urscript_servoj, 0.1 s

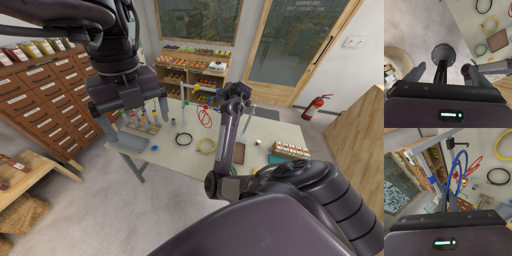R joints 26 -3 36 115 14 -84 85, 556 -494 402, 74 -27 -61, -33 65 -69, 6. L joints 165 0 -122 97 -42 70 -163, 372 -58 573, 0 0 -100, 0 -100 0, 110. Torso joints 874. Camera 124 -45 787, 59 -37 -72, -53 -85 0
servoj([0.4496, -0.0569, 0.6210, 2.0020, 0.2466, -1.4577, 1.4800]) # right
rq_move(241) # right
servoj([2.8740, 0.0007, -2.1207, 1.6918, -0.7315, 1.2236, -2.8377]) # left
rq_move(0) # left
set_torso([0.874])

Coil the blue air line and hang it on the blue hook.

servoj([0.4830, -0.0463, 0.6382, 1.9594, 0.2400, -1.4476, 1.4681]) # right
servoj([2.8730, -0.0010, -2.1214, 1.6899, -0.7312, 1.2240, -2.8381]) # left
